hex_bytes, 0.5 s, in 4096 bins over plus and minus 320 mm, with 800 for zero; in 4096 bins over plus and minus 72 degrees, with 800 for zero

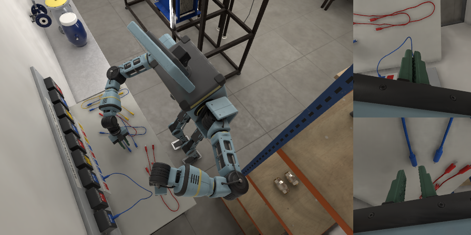R -338 1292 487, 32 87 -38, 76 1 65, 24. L -81 988 182, -7 100 0, 10 1 -99, 3. Base. Camera 2128, -1 88 47, 100 1 0

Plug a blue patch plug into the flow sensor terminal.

80E8188E2800800800C7E800800800800800800F12800800800
